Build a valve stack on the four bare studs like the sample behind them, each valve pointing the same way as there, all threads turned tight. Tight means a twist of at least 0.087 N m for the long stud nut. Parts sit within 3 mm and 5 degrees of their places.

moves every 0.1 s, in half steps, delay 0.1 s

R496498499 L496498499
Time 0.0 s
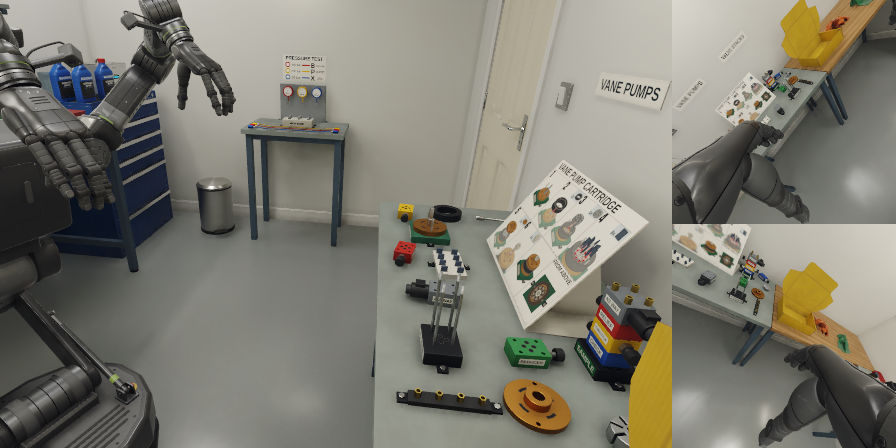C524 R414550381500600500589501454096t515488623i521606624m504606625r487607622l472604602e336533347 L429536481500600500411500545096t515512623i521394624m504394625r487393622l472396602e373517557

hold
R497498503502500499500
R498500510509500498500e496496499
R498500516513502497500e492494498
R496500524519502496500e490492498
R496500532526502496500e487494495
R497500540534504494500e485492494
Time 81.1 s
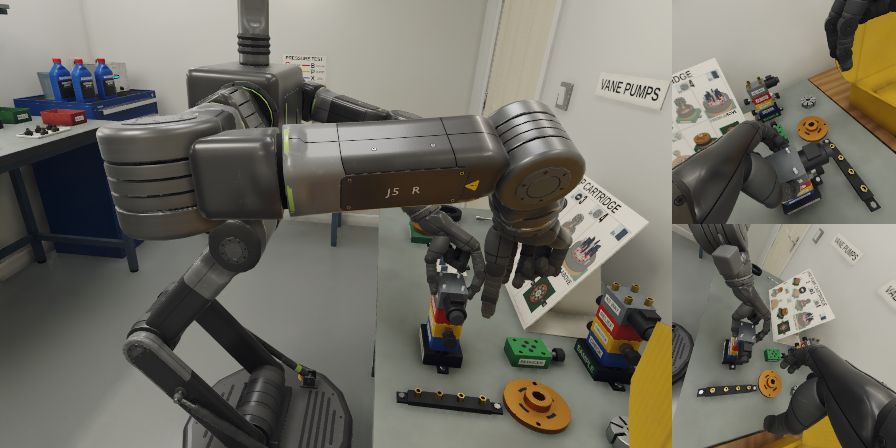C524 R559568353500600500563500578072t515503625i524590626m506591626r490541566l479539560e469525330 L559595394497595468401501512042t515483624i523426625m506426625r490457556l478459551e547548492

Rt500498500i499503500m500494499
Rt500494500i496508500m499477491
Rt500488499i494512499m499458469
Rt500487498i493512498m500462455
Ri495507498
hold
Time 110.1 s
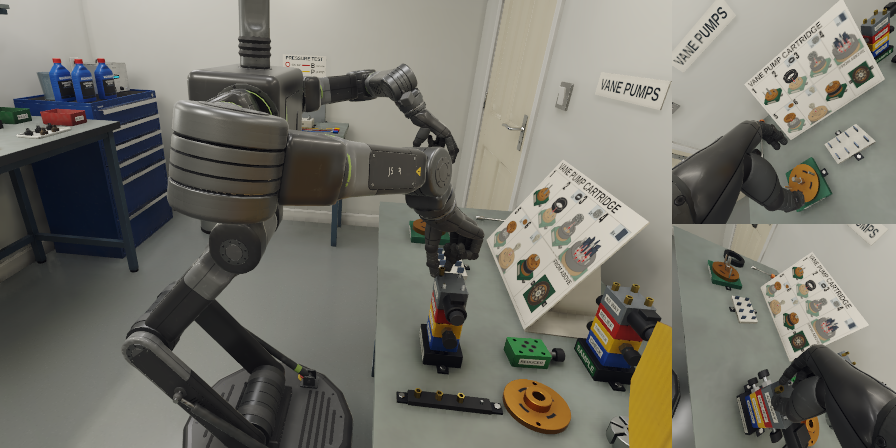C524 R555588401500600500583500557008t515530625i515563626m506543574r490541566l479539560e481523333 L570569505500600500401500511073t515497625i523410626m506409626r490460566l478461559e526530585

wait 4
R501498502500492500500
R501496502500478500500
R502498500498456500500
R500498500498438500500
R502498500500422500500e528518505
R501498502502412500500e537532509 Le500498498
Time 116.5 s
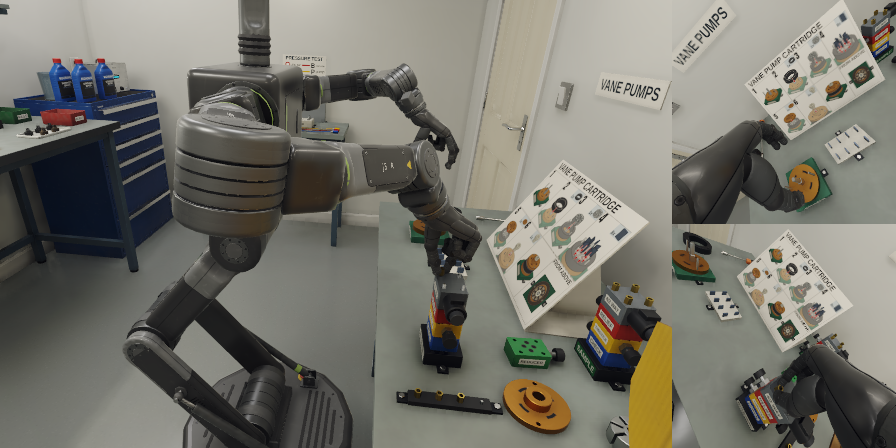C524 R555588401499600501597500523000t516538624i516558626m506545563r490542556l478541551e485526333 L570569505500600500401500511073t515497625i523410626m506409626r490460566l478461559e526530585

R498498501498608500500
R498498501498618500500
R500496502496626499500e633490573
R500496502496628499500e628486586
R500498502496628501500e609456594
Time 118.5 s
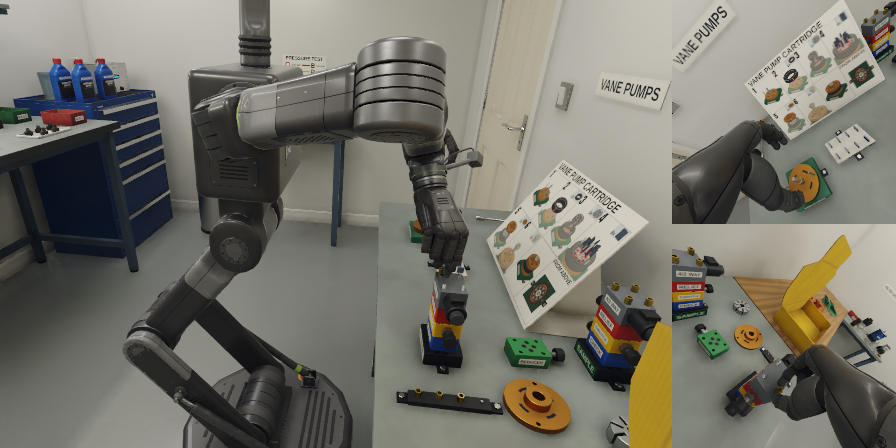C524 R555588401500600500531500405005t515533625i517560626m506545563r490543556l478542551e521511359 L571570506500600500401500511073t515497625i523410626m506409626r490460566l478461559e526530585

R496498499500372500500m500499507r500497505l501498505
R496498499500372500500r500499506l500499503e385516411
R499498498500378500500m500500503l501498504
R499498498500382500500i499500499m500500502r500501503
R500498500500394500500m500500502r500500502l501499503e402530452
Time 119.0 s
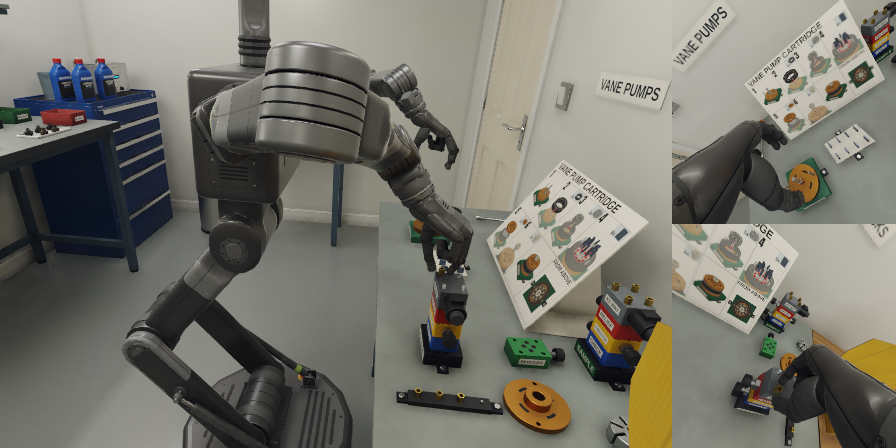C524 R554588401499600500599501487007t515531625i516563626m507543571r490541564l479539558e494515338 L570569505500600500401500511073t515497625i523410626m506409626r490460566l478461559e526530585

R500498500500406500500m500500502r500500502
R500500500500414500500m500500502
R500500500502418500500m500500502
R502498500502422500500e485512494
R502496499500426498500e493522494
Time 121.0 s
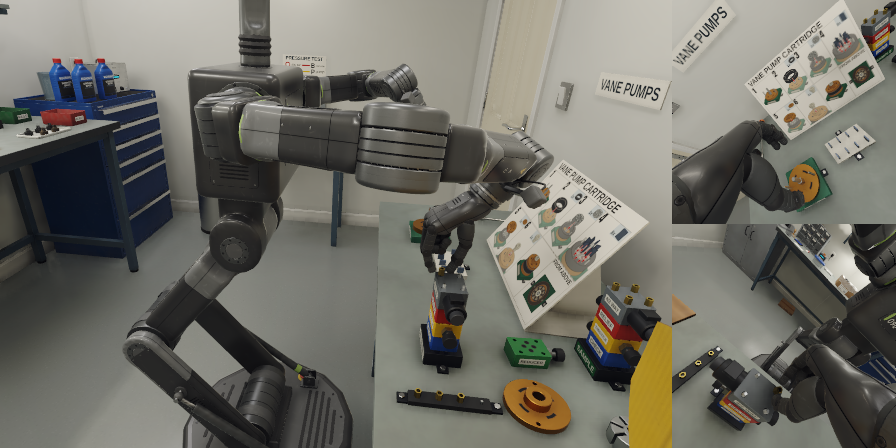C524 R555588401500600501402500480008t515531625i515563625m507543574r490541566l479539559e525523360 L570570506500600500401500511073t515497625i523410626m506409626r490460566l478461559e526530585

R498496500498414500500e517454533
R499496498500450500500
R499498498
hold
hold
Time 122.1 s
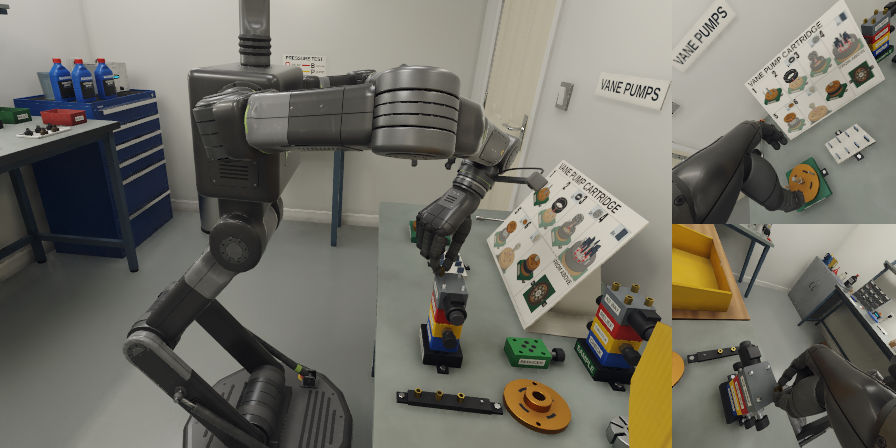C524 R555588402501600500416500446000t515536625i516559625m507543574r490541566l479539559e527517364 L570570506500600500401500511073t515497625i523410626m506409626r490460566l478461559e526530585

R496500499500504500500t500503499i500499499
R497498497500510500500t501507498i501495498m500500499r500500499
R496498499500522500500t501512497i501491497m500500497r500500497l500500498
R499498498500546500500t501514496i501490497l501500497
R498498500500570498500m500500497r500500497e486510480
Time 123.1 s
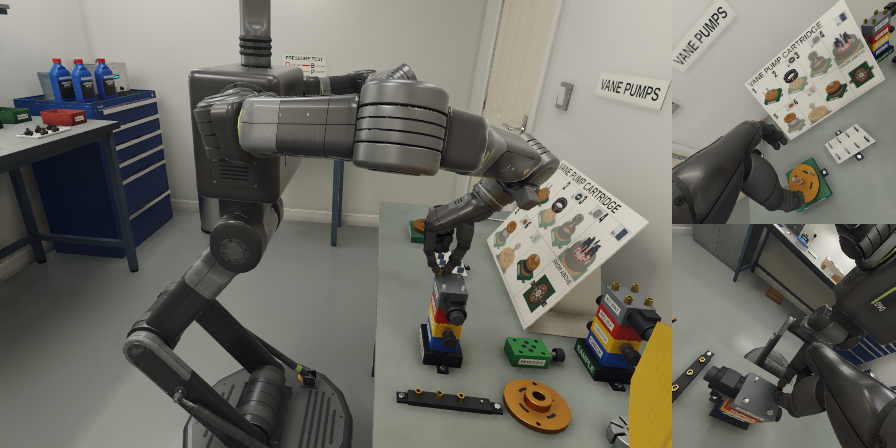C524 R555588401501600499408501538000t514537625i516557625m507543568r490540560l479539554e517521352 L571569506500600500401500511073t515497625i523410626m506409626r490460566l478461559e526530585

R498500500502628499500t503512496m500500497r500501498l500501498
R498500500502628499500e408502437
R496500499502628499500
R496498499500624498500m500501498r499501499l500501499e401498450
R496498499500616498500
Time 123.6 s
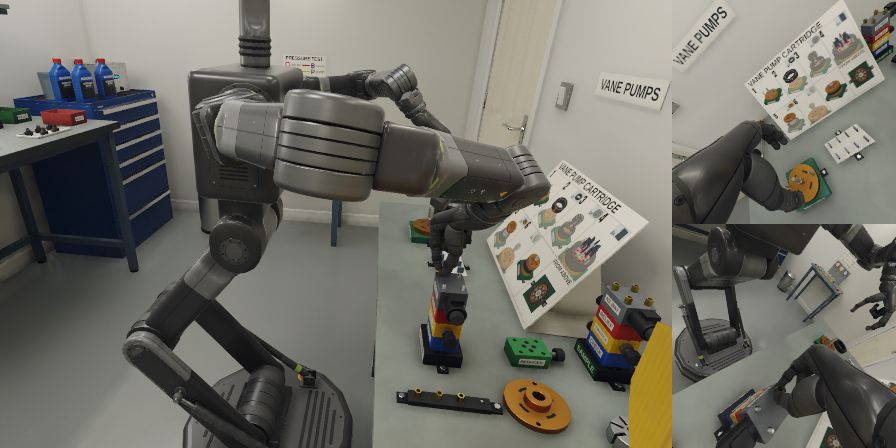C524 R555588401500600499489501599000t514538624i516557625m507544564r490541557l479540552e496522338 L570570505500600500401500511073t515497625i523410626m506409626r490460566l478461559e526530585

R498498500500602498500
R498500501500588498500t504511496r500501499l500501500e446492483
R498500501500578498500
R498498501500576498500e464508487
R498500501500576498500e472528487
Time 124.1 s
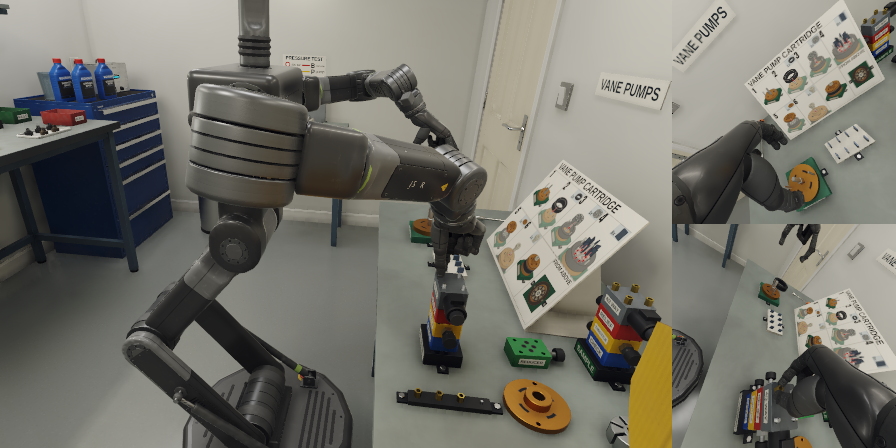C524 R555588401500600499557501582000t515538624i516558625m507545563r490543556l478542551e484520334 L570570505500600500401500511073t515497625i523410626m506409626r490460566l478461559e526530585

R498500501500578500500e488536491
R498498501500580500500e505532497
R498498501498586500500
R498498501499592498500
R500498502499600498500
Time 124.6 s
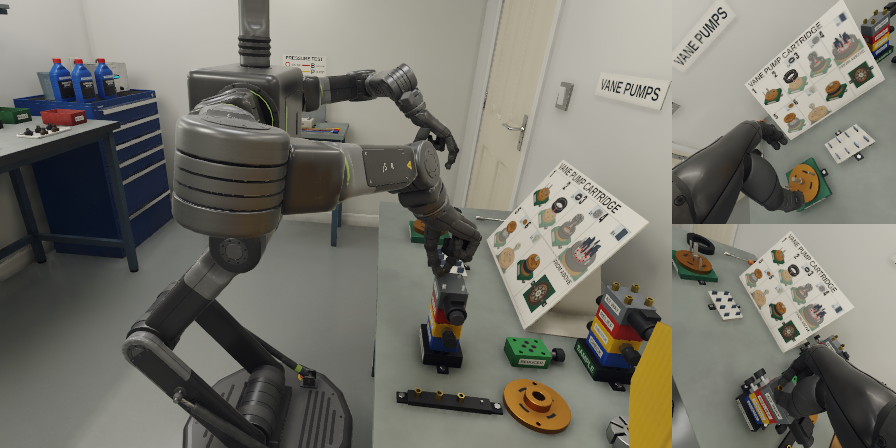C524 R554588401500600500597500524000t515538624i516558625m507545563r490543556l478542551e485526333 L570569505500600500401500511073t515497625i523410626m506409626r490460566l478461559e526530585

R500498502500608498500
R500498502500618500500t501510497i502489496e624486556
R500498502500624500500
R500498502498628501500e626490583
R500500502498630501500e612466592 Le500502500
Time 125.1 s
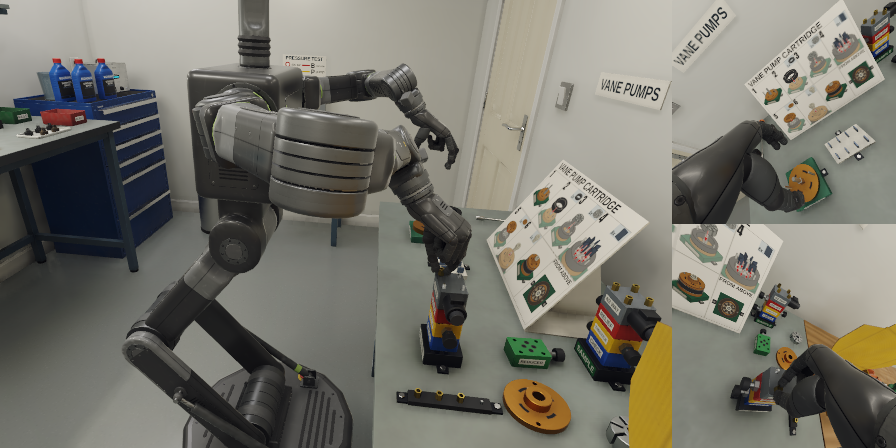C524 R554588401501600501577500436000t515537624i516557625m507545563r490543556l478542551e510525346 L570569505500600500401500511073t515497625i523410626m506409626r490460566l478461559e526530585

R498498501498624501500e589432593
R498496500498608501500e563426583
R498496500498584501500t503512496e540450559
R498498500498548501500
hold
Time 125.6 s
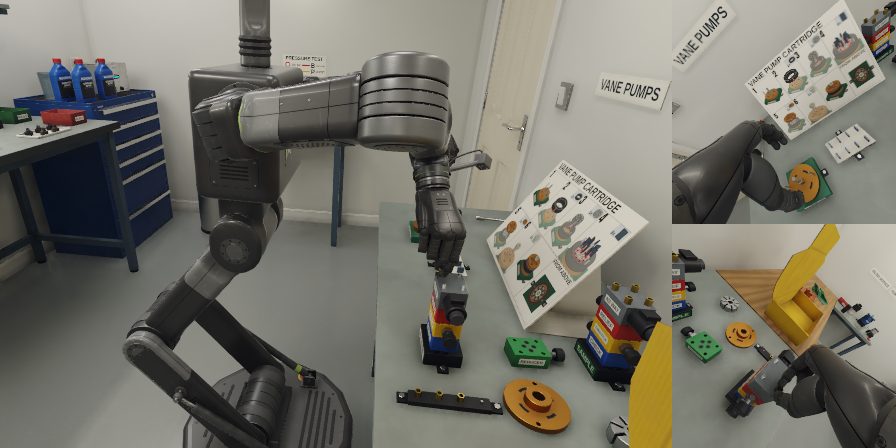C524 R555588401500600500501500400000t514537624i516557625m507545563r490543556l478542551e524513362 L570570506500600500401500511073t515497625i523410626m506409626r490460566l478461559e526530585

hold
hold
hold
hold
hold
R499498498
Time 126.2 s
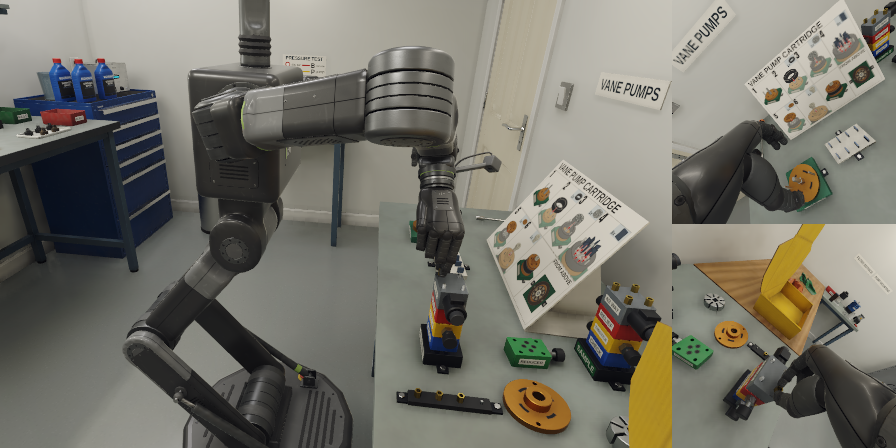C524 R555588401500600499497499400000t515537624i516557625m507545563r490543556l478542551e524513362 L570570506500600500401500511073t515497625i523410626m506409626r490460566l478461559e526530585

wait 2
Rt502508498i501494498
Rt500502500i500499500
R499496498500492498500t500499500i500501500
R499498498500478500500t500499500i500502500
R499498498500454500500t501499500i500502500e482488481
R499498498500430500500t501498500i500503500
R499498498500404500500t500497499
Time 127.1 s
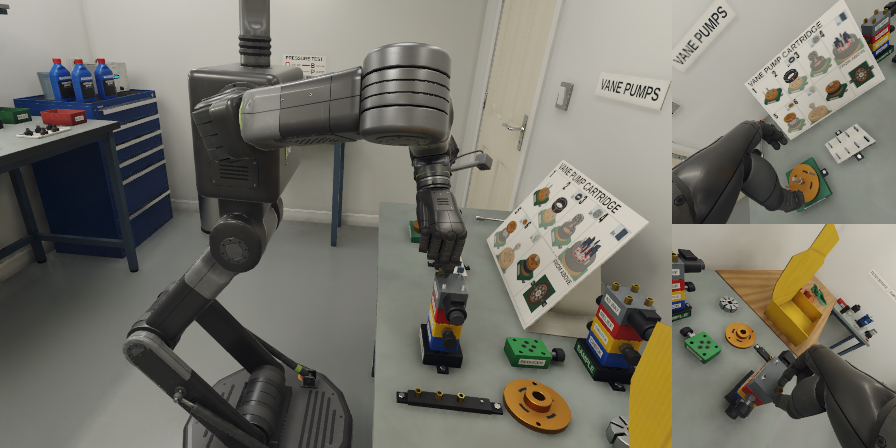C524 R555588401500600500524500403004t515534625i516560625m507545563r490543556l478542551e521511359 L571570506500600500401500511073t515497625i523410626m506409626r490460566l478461559e526530585

R496498499500386500500t500498499i500501500e431494436
R496500499500374500500
R496498499500370500500t500499500m500500502r500499502l500499501e385514413
R499498498500376500500t500499500i499501500m500500504l501498503
R498498500500382500500m500499504r500498506l501498506e384528435
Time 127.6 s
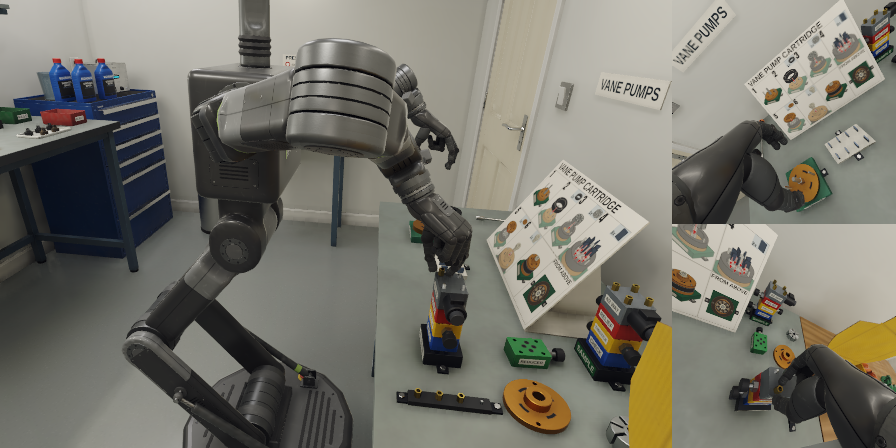C524 R555588401500600500591500458006t515532624i516561625m507544564r490542557l478541552e505512345 L570570506500600500401500511073t515497625i523410626m506409626r490460566l478461559e526530585

R500498500500392500500m499499507r500499504l500500504
R500498500500404500500m499500504l500499502
R502498500502414500500m499501504r500500502l500500502
R502498500502420500500m500500502
R502498500500424500500m500500502r500500502e485512494
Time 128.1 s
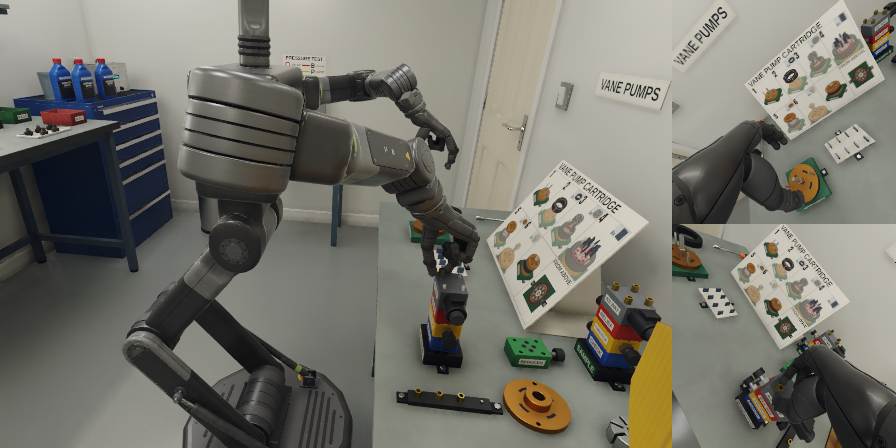C524 R554588401499600500590501544007t515531624i515562625m506544571r490541563l478540558e483518334 L570569505500600500401500511073t515497625i523410626m506409626r490460566l478461559e526530585

R502498499500426500500m500500502r500500502l500500501e495522495
R500498500500426500500m500500502r500500502e507532497
R500498500500422500500m500500502r500500502e515540497
R500498502500416500500l501500501e530544503 Le500500500
R500500502500410500500
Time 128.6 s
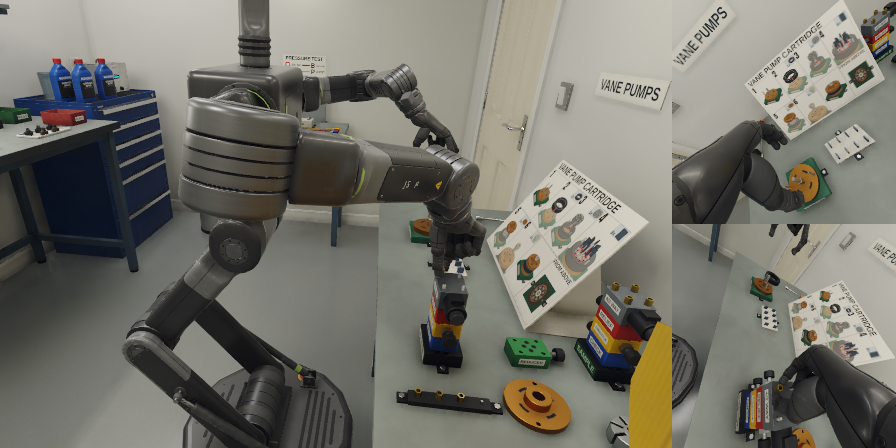C524 R555588401500600499547501588007t515531624i515562625m506544574r490540566l478540559e485525334 L570569505500600500401500511073t515497625i523410626m506409626r490460566l478461559e526530585

R500500502500396500500l501499501
R499498504500382500500
R499498504502372500500
R499498504500370502500
R498498501500370502500e602498565
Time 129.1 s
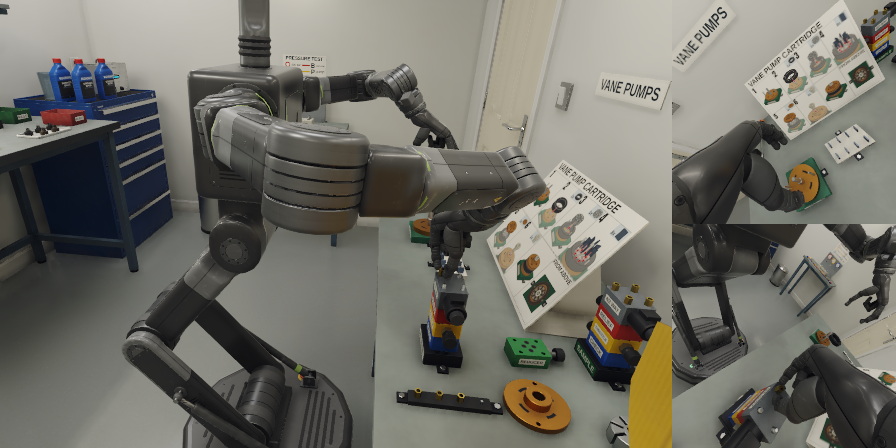C524 R555588401501600500455500589007t515531624i515562625m506544574r490540566l479539560e505529342 L570570505500600500401500511073t515497625i523410626m506409626r490460566l478461559e526530585

R498498501498370500500e593484569
R498498501498370500500
R498498500498370500500e569484566
R498498500496370501500e557484561
R499498498496372499500e546462556
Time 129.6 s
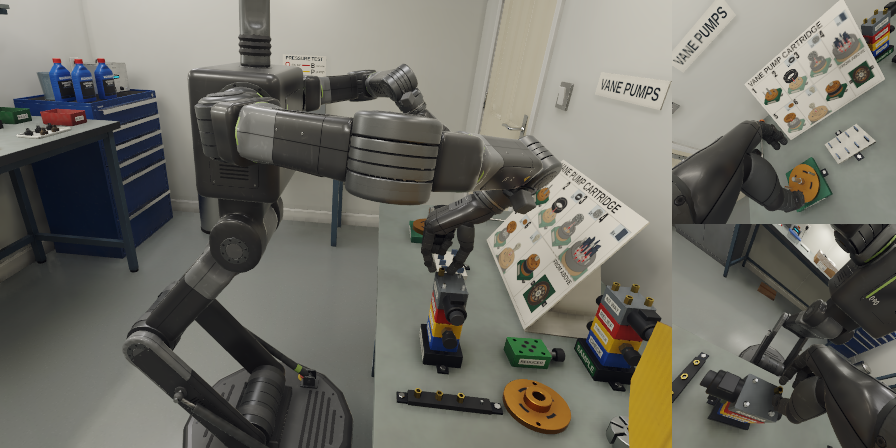C524 R555588401500600501400500504007t515531624i515562625m506544574r490540566l479539560e523526357 L570570506500600500401500511073t515497625i523410626m506409626r490460566l478461559e526530585

R498498500496388499500e529452544
R499496498498410500500e518448535
R499498498498448500500
R499500498500476500500
hold
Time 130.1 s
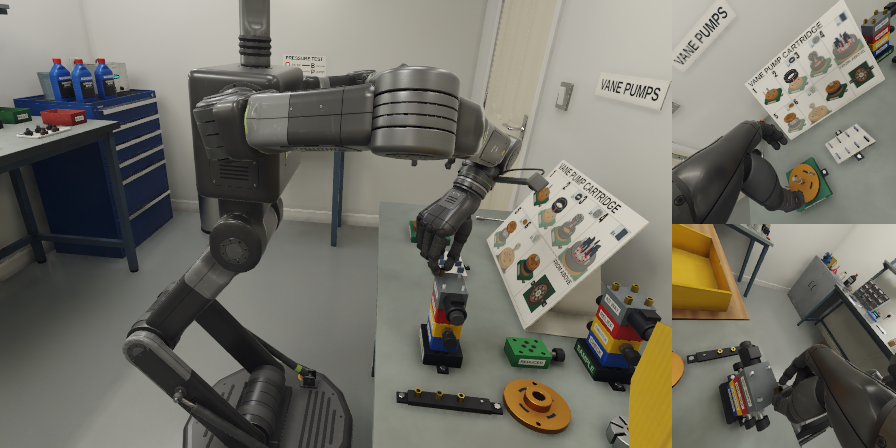C524 R555588401500600499417500445007t515531624i515562625m506544574r490540566l479539560e527518364 L570569506500600500401500511073t515497625i523410626m506409626r490460566l478461559e526530585

hold
hold
R496496501t500504500i500496500
R496496501500500500500
R496496501500498500500t500504500i500496500
Rt500504500i500495500
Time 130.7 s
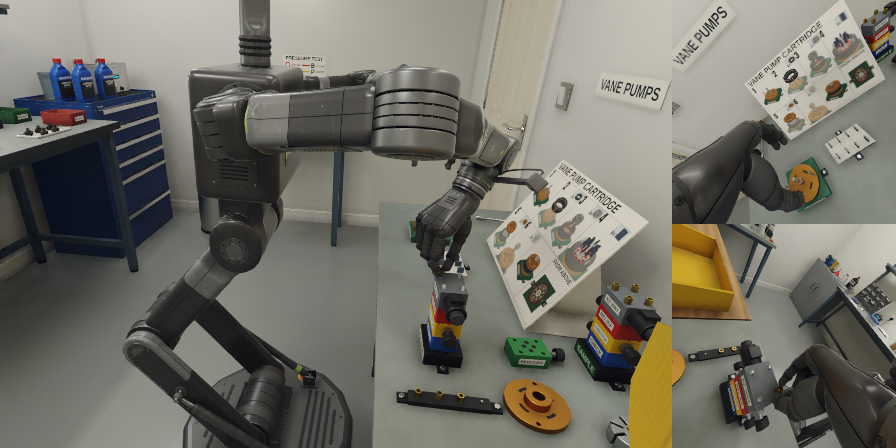C524 R555588401500600500417500444002t515534624i516559625m506544574r490540566l479539560e527518364 L570570506500600500401500511073t515497625i523410626m506409626r490460566l478461559e526530585

R498498500t500504500
Rt500501500i500499500
R498498500500510500500t501505498i501495498m500500499r500500499l500500499
R498498500500522500500t501509497i502490496m500500497r500500497l500500497
R498500500500546498500t501511496i502489495l501500497
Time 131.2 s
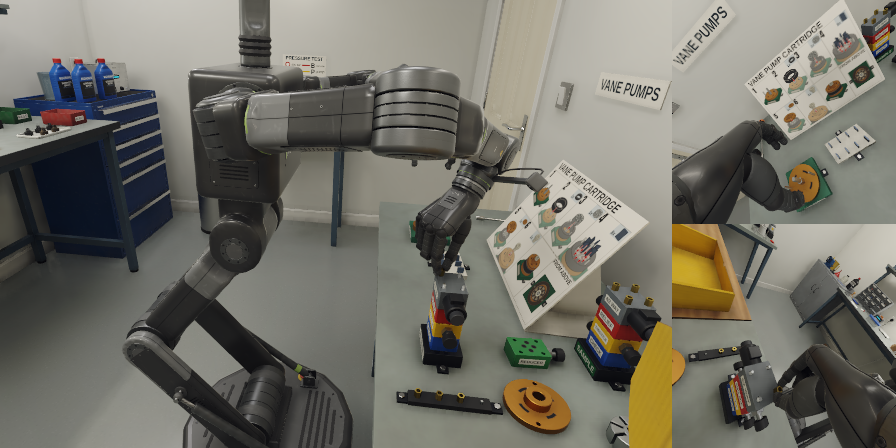C524 R555588401500600500416500446000t515536624i516557626m506544574r490540566l479539559e527518364 L570570506500600500401500511073t515497625i523410626m506409626r490460566l478461559e526530585

R499498498500568498500i502490496m500500497r500500497e488506483
R499498498500596498500i502489496m500500497r500500497l501501497
R499498498502616500500t502511497m500500497e468512460
R498498500502626500500m500500497r500500497l500500498
R499498498502628499500m500500497r500500497l500500498e439506438
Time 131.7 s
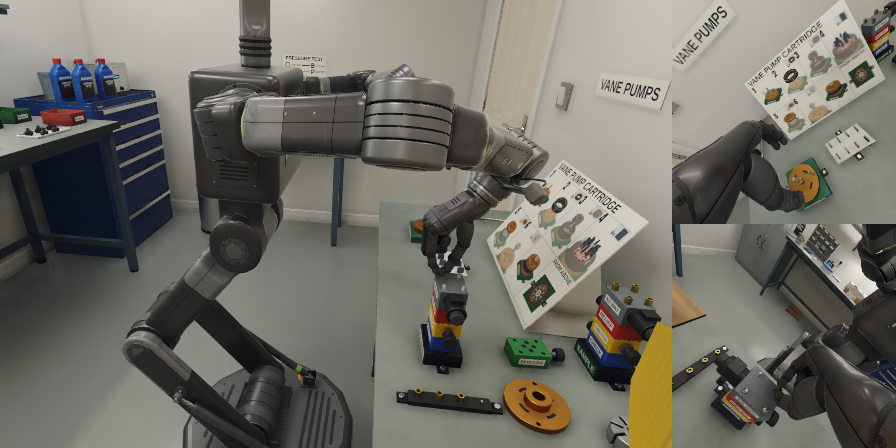C524 R555588401500600499400500503000t514537624i517557625m506544569r490540561l479540555e523520359 L571570506500600500401500511073t515497625i523410626m506409626r490460566l478461559e526530585

R499498498500628498500
R497498497500630498500t504511497m500500497r500501497l500501498e414504430
R497498497500630498500
R497500497502630499500m500500497l500501499e399498439
R497500497502626499500m500501498r499501499l500501499
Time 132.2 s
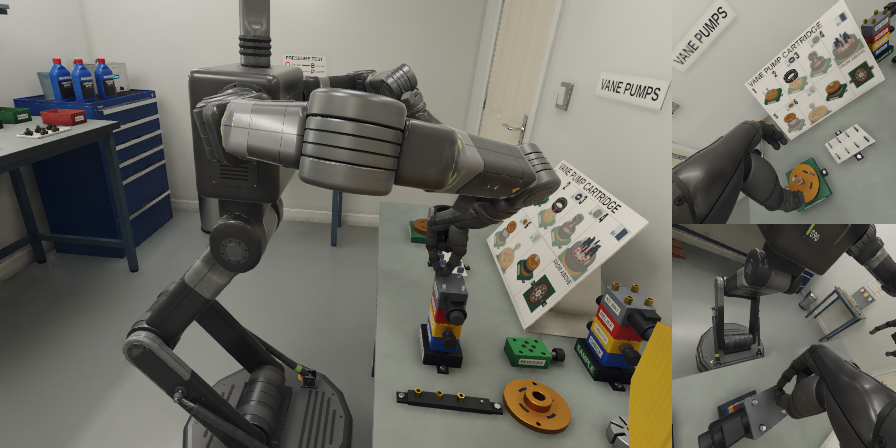C524 R555588401500600499464501593000t514537624i517557625m506544565r491541557l479540552e501521341 L570569506500600500401500511073t515497625i523410626m506409626r490460566l478461559e526530585

R497500497502620499500
R496498499500608498500
R496498499500592498500t504509497i501488496r500502499e437492479
R496498501500580498500
R496500501500576498500e465502490
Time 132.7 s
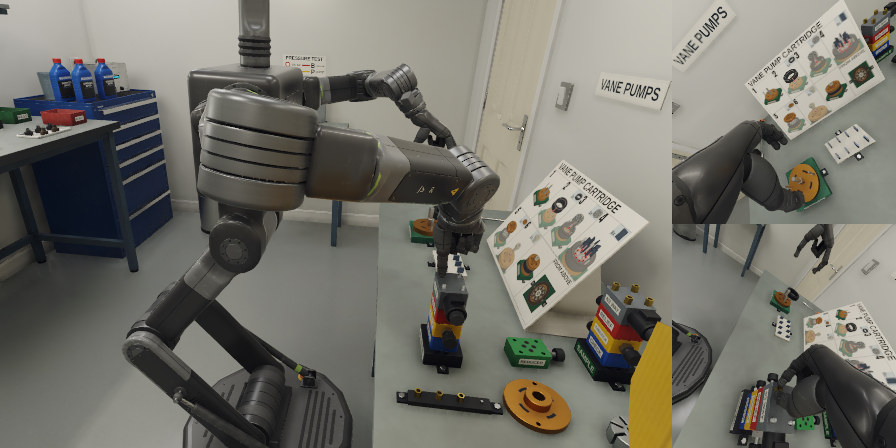C524 R555588401500600500550500587000t515538624i516558626m506545563r490543556l478541551e484520334 L570570505500600500401500511073t515497625i523410626m506409626r490460566l478461559e526530585

R496500501500576498500e475518492
R496500501498576500500e486530490
R496500501498576500500e499536496 Le500500498
R498498501499584498500
R498498501499590498500
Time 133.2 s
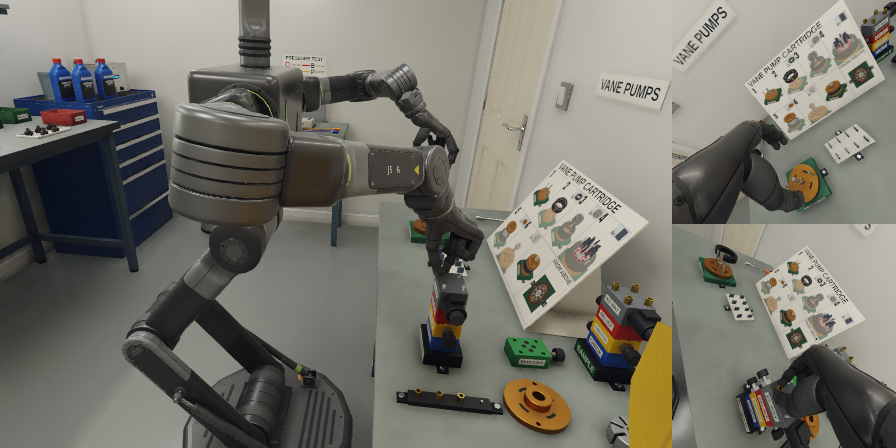C524 R555588401499600500592501540000t516538624i516558626m506545563r490543556l478541551e482526333 L570569505500600500401500511073t515497625i523410626m506409626r490460566l478461559e526530585

R498498501499598498500
R498500501500610500500
R498498501500620498500
R498498501498626500500
R500498502498628500500e625494579
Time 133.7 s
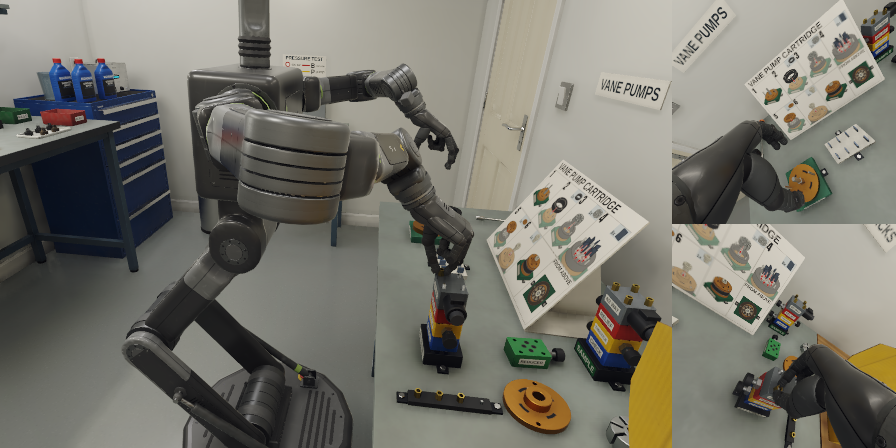C524 R554588401500600501593501465000t517537624i516557625m506545563r490543556l478541551e498525338 L570569505500600500401500511073t515497625i523410626m506409626r490460566l478461559e526530585

R499498504498628501500t500509497e612472590 Le500502498
R497498503498624500500e591444592
R498498501496608501500e568428586
R498498500496584499500e541448559 Le497492503
R498496500498548500500
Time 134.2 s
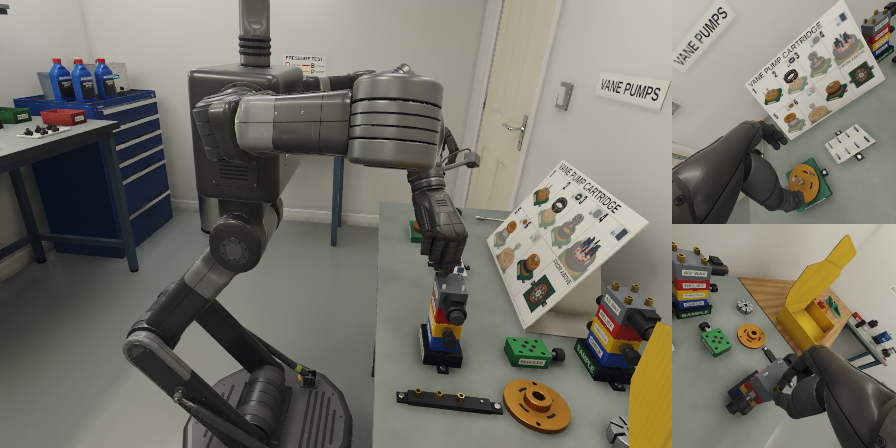C524 R554589401500600500512500401000t515537624i516557625m506545563r490543556l478541551e523514360 L571570506500600500401500511073t515497625i523410626m506409626r490460566l478461559e526531585

hold
hold
R498498500
Ri502490497
Rt501504499i501496499
R498496500500502500500t500499500i499500500e501486506
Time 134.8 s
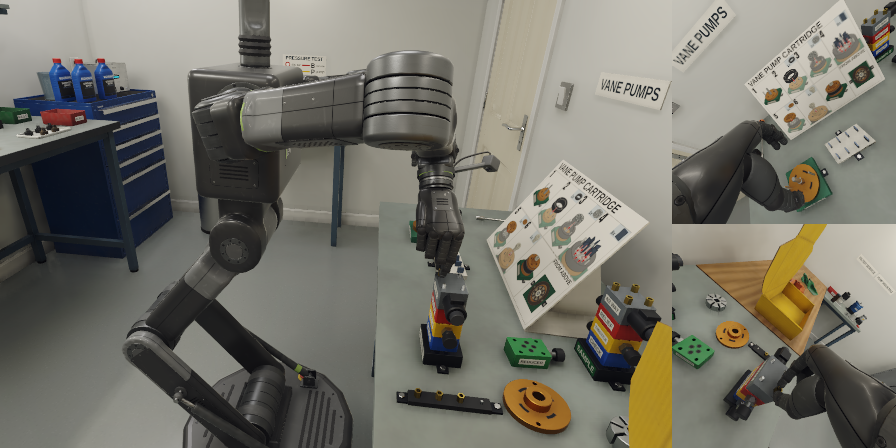C524 R554588401501600500499500400000t515536624i516557626m506545563r490543556l478541551e524514361 L570570506500600500401500511073t515497625i523410626m506409626r490460566l478461559e526530585

R498496500500496500500i499501500e498474508
R498496500500484500500t500498500i500502500e495474505
R498498500500462500500t500498500
R498498500500438500500t500496500i500503499
R499498498500412500500t500497500
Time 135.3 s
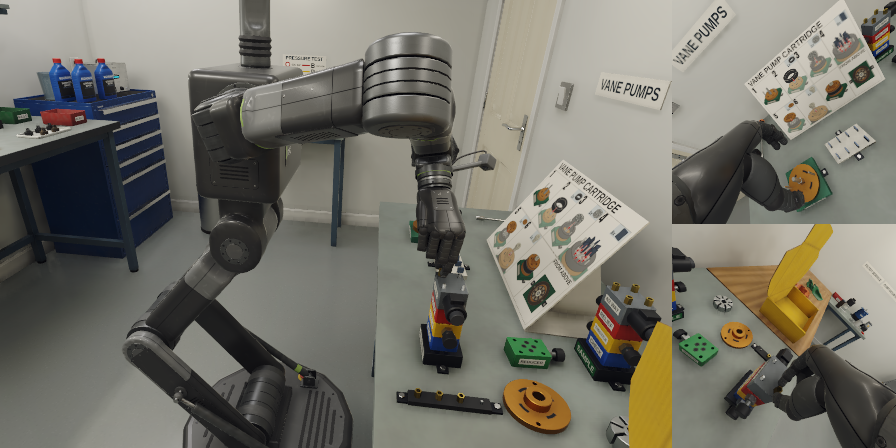C524 R555588401500600500514500401004t515533624i516559626m506545563r490543556l478541551e522510360 L571570506500600500401500511073t515497625i523410626m506409626r490460566l478461559e526530585

R497498497500390500500
R497500497500376500500m500499503r500498502l500499502
R497498497500370500500i499501501m500498504r500499504l500499503e389516412
R499498498498374500500m500499507r500498507l501497504
R498498500500382500500m500500506l501499505
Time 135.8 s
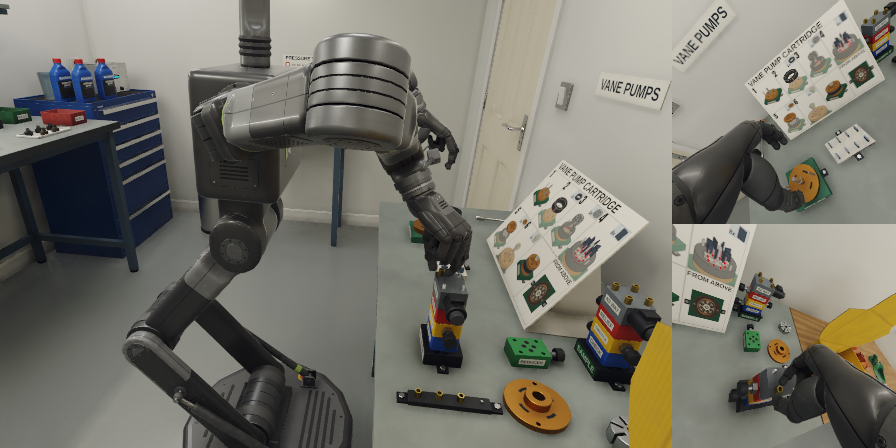C524 R554588401500600500588500453007t515531624i515563626m506543566r490542559l478540553e501512343 L570569505500600500401500511073t515497625i523410626m506409626r490460566l478461559e526530585

R498500500500390500500r500500504e392530444
R500498500500402498500m500499503r500500502l500500503
R500498500500414500500m500500502r500500502
R502498500500420500500m500500502l500500502
R502498500500424500500m500501502
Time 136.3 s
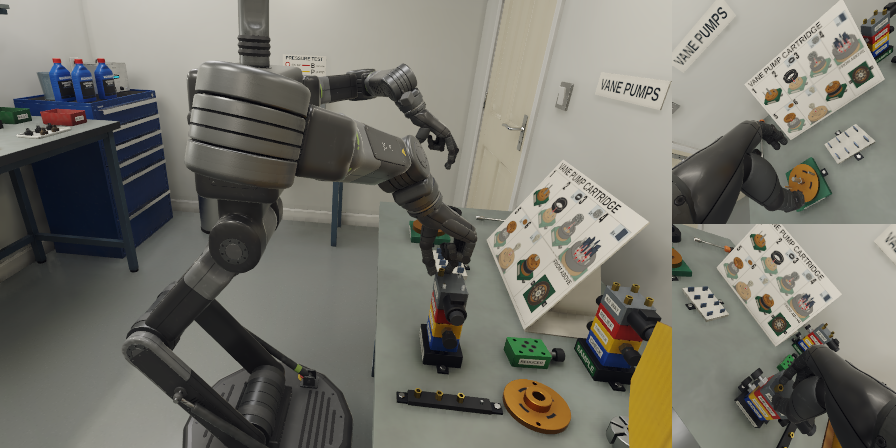C524 R554588401500600499594501534007t515531624i515563626m507543573r490541565l479539558e483517334 L570569505500600500401500511073t515497625i523410626m506409626r490460566l478461559e526530585

R502498499502426500500r500499501e489520493
R502498500500428500500e501536494
R500498500500424500500e513546497
R500498502500418500500e528540503
R500498502500414500500e537542507 Le500500498
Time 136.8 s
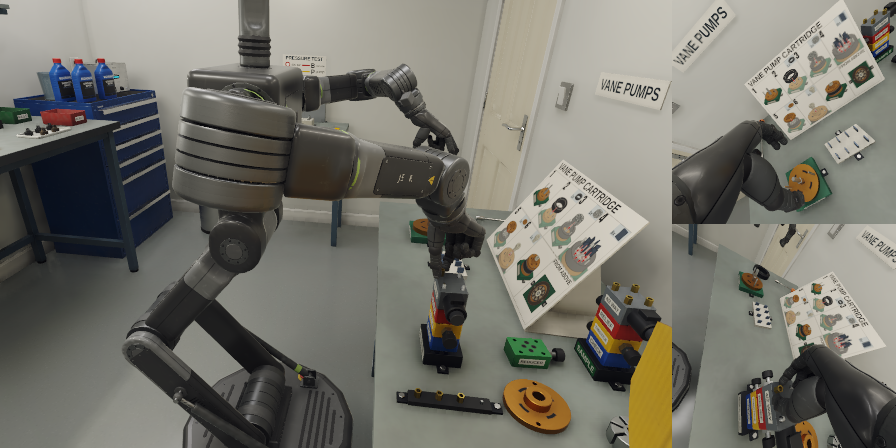C524 R555588401500600499557501582007t515531624i515562626m507544574r490540566l479539560e484524333 L570569505500600500401500511073t515497625i523410626m506409626r490460566l478461559e526530585

R499500504500402500500
R498500501500386500500
R500498502500374500500
R499498504500370500500
R499498504500370502500e601500561
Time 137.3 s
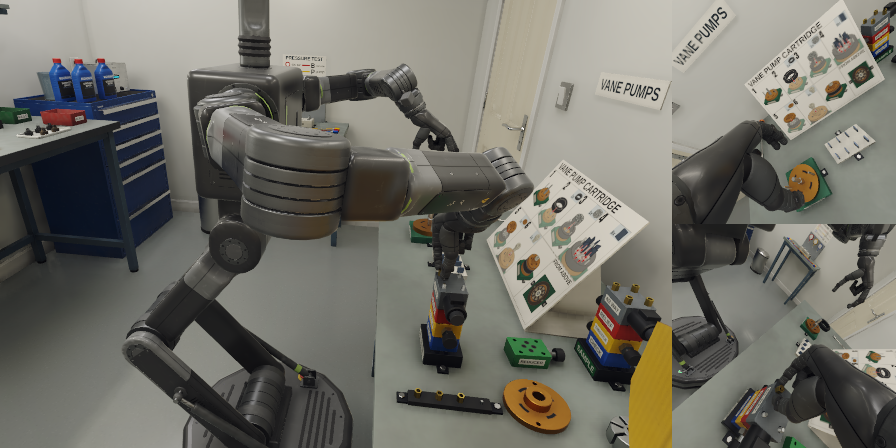C524 R555588401501600500473500596007t515531624i515562626m507544574r490540566l479539560e503529341 L570569505500600500401500511073t515497625i523410626m506409626r490460566l478461559e526530585

R498498501500370502500e597486568
R498498501498370500500
R498498500498370500500e573482567
R498498500496370499500
R498498500496370499500e548464557
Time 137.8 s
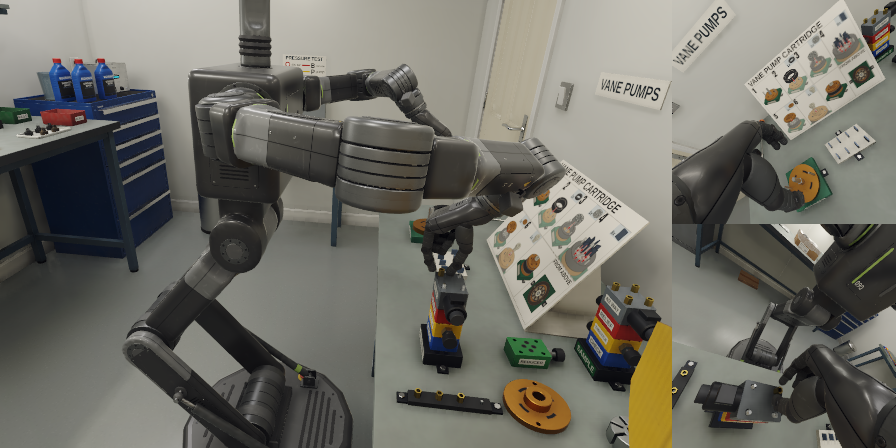C524 R554589401500600501403500522007t515531624i515562626m507544574r490540566l479539560e522526356 L571570506500600500401500511073t515497625i523410626m506409626r490460566l478461559e526529585

R498498500496380499500e537450550 Le500502502
R499496498498398500500e522444538
R499496498498432500500
hold
R499500498500492500500
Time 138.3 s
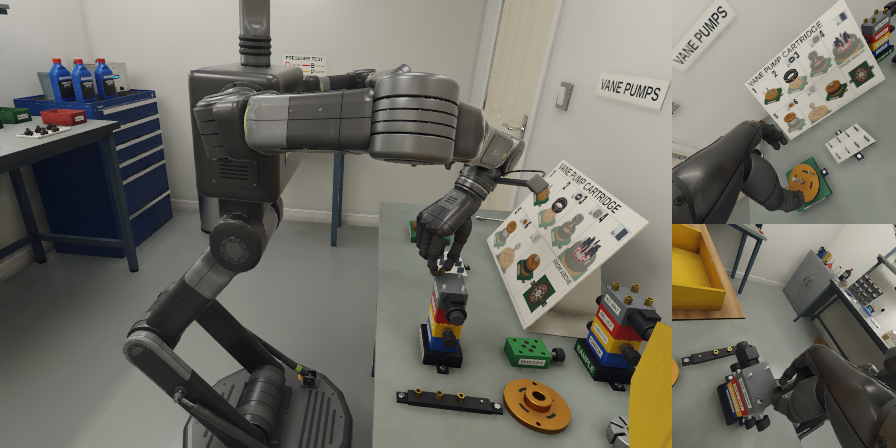C524 R554588401500600500417500445007t515531624i515562626m507544574r490540566l479539560e527518363 L570570506500600500401500511073t515497625i523410626m506409626r490460566l478461559e526529585

hold
R498500500500500500500
hold
hold
R498498501
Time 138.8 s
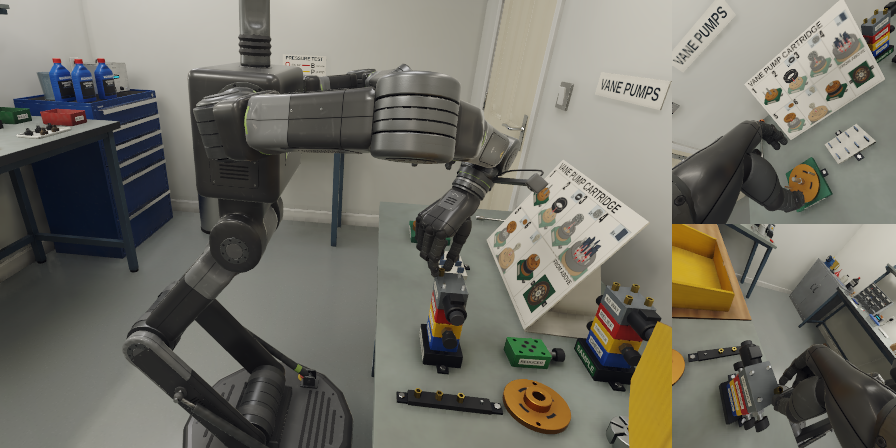C524 R554589401500600500418500443007t515531624i515562626m507544574r490540566l479539560e527518364 L570570506500600500401500511073t515497625i523410626m506409626r490460566l478461559e526529585

hold
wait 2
Rt500503500i501495500
R498498500500502500500t500505500i501493500
R498498500500504500500i501493500
Rt500504500i501493499
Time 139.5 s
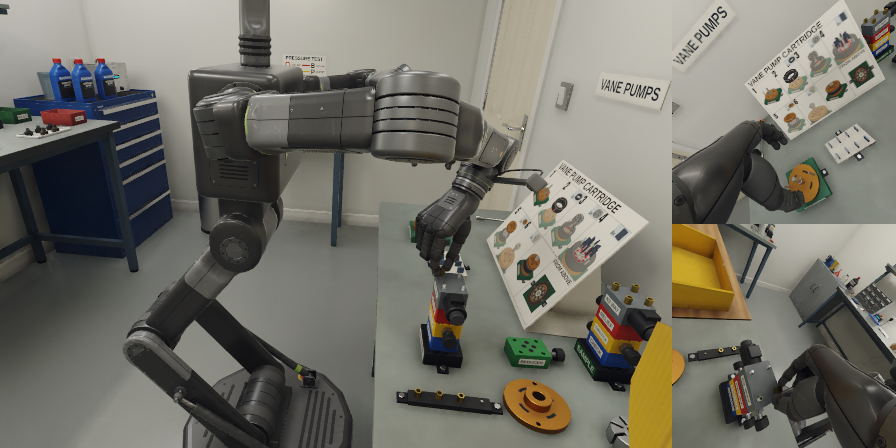C524 R555589402500600500417500444003t515533624i516559626m507544574r490540566l479539560e527518364 L570570506500600500401500511073t515497625i523410626m506409626r490460566l478461559e526529585

Rt500501500i500496499
R498498500500502500500t500505498i501492497m500500499r500500499l500500499
R498498500500510500500t501509497i502488496m500500497r500500497l501500497
R498498500500522500500t501512496i502486495
R500498500500544498500m500500497r500500497l501501497
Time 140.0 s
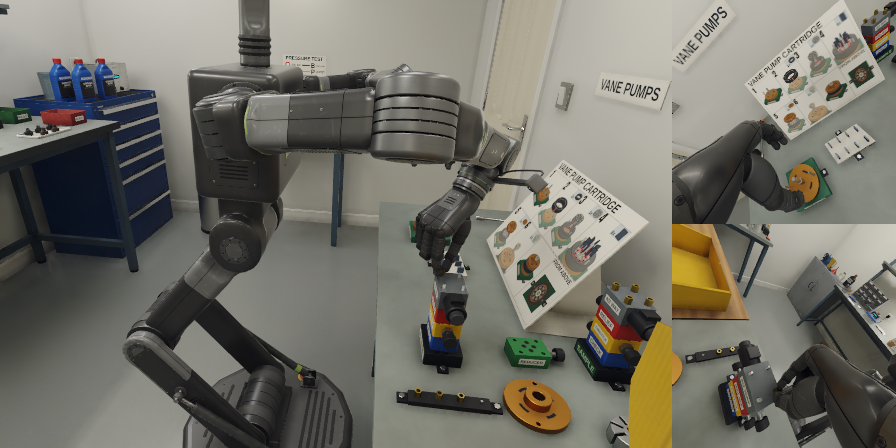C524 R554589401500600500414499448000t515535624i516556626m507544572r490540564l479539558e527519363 L570570506500600500401500511073t515497625i523410626m506409626r490460566l478461559e526529585

R500498500500566498500m500500497r500500497l501500498e489506485
R500498500502592499500m500500497l500500498
R498498500502610499500m500500497r500500497l500500498e466508461
R499498498502622500500
R499498498500626500500m500500497r500501497l500501498e440504441
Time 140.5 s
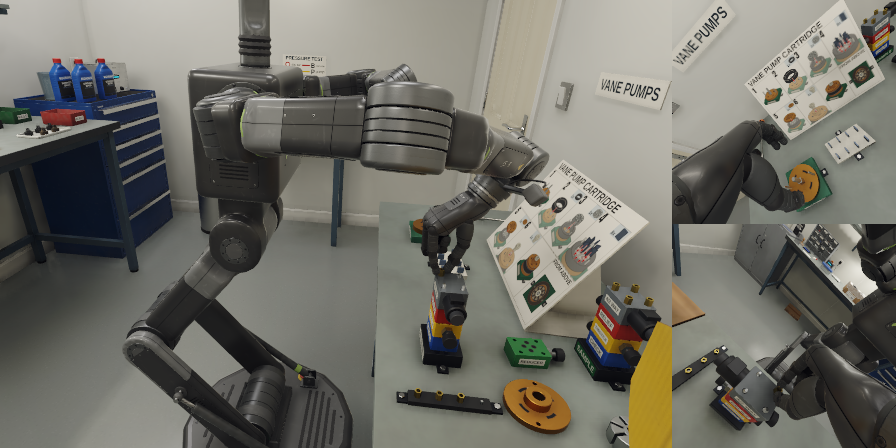C524 R555589402501600500401501513000t514536624i516556626m507544568r490540560l479540554e521521356 L570570506500600500401500511073t515497625i523410626m506409626r490460566l478461559e526530585

R499498498500626500500
R499498498500624498500t503511496m500500497l500501498
R499498498500624498500m500500497r499501498e410504436
R499498498500624498500
R497498497500626498500e401496448
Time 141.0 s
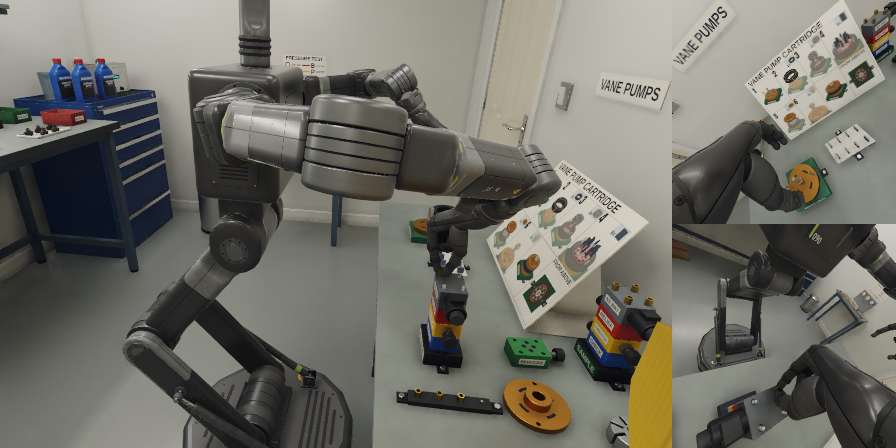C524 R555589402500600499461501592000t514536624i516556626m507544564r490541557l478541552e502522341 L570570506500600500401500511073t515497625i523410626m506409626r490460566l478461559e526530585

R497498497500622498500t503510497m500501499r500502499l500501499
R497498497500608498500
R497498497500596498500
R494498499500586498500
R494500499500580498500
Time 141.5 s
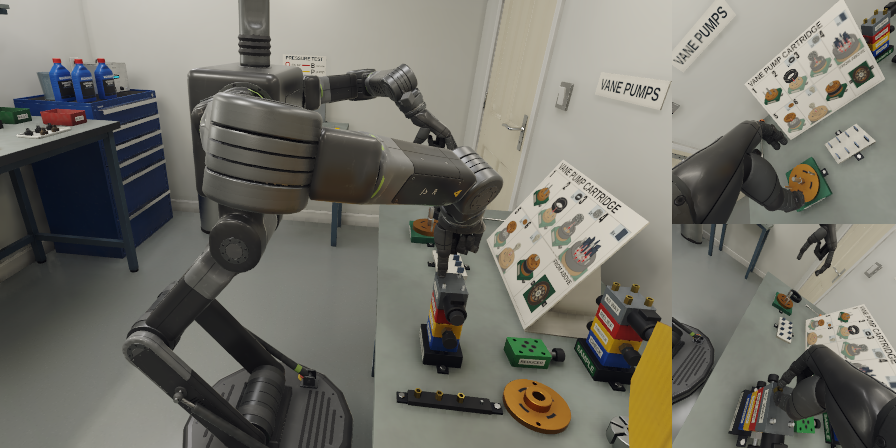C524 R555589401499600500542501591000t515536624i516556626m507545563r490543556l478542551e487522334 L570570506500600500401500511073t515497625i523410626m506409626r490460566l478461559e526530585

R494500501498578500500e474516490
R494498501498576500500
R494498501498582500500e501526496
R496498499498586500500
R496498501499594498500
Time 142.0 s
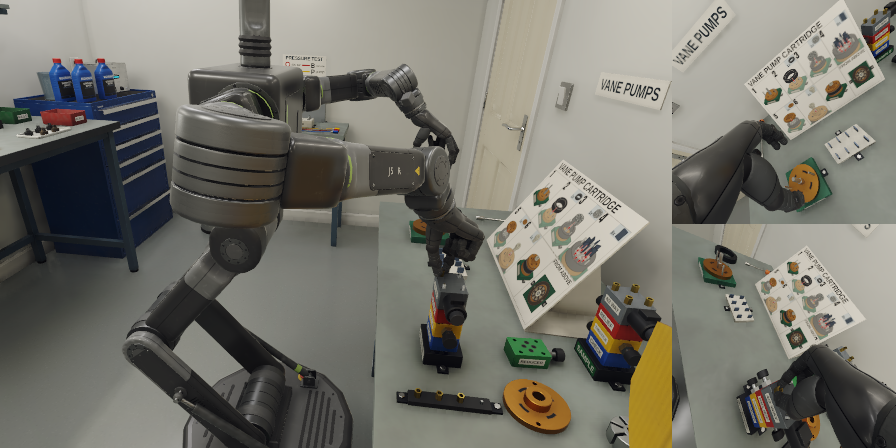C524 R555589401499600500589501546000t514537624i516557626m507545562r490543556l478542551e482525333 L571570505500600500401500511073t515497625i523410626m506409626r490460566l478461559e526530585

R496498501499600498500
R496498501499608498500
R496498501498616500500e620484557
R497498503498622500500
R497498503498624501500e625488581
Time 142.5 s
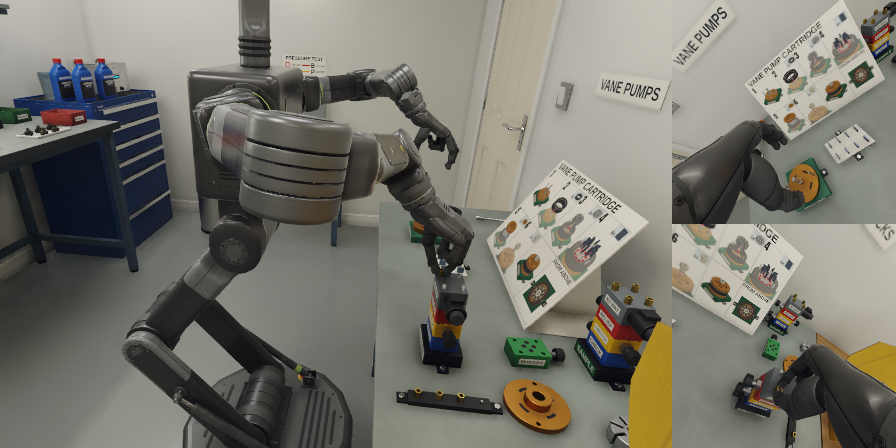C524 R555589401500600502593501463000t515537624i516556626m507545562r490543556l478542551e498525339 L570569505500600500401500511073t515497625i523410626m506409626r490460566l478461559e526530585

R497498503498622501500e609478586 Le500504502
R497496503496608501500e584458580
R497496503496588501500e558446567
R498496501498556501500e533460545
R498496501
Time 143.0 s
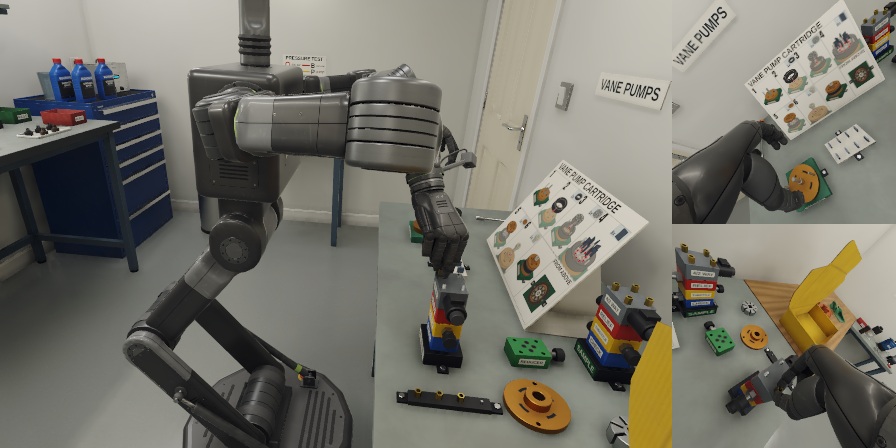C524 R555589401500600501521501402000t515536624i516556626m507545562r490543556l478542551e522516358 L570570505500600500401500511073t515497625i523410626m506409626r490460566l478461559e526530585

hold
hold
R498496501498498500500
hold
hold
